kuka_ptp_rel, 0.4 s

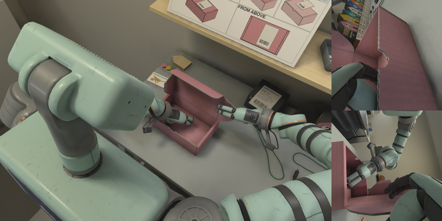R joints 98 65 -119 94 9 60 -3, 484 -121 941, 32 65 -69, -52 73 45, 62, tips 13 2 104, 18 77 105, 3 76 105. L joints 61 43 -77 121 42 -71 54, 418 27 815, 29 13 -95, -48 88 -3, 61, tips 10 -3 104, 16 -78 105, 4 -75 105. Torso joints 232. Base. Camera -15 -226 1653, 45 32 -83, 59 -81 0

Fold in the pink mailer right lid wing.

R: PTP_REL {A1 -5.85, A2 7.77, A3 8.84, A4 16.64, A5 23.08, A6 -29.42, A7 -3.05}
R: GRIP(62.3)
L: PTP_REL {A1 -0.02, A2 0.04, A3 0.00, A4 0.01, A5 -0.02, A6 0.05, A7 -0.02}
L: GRIP(46.8)
L: SET_thumb({thumb_x 0.0, thumb_y -0.9, thumb_z 0.0})
L: SET_index({index_x -0.1, index_y 0.2, index_z 0.1})
L: SET_middle({middle_x 0.0, middle_y -1.2, middle_z 0.0})
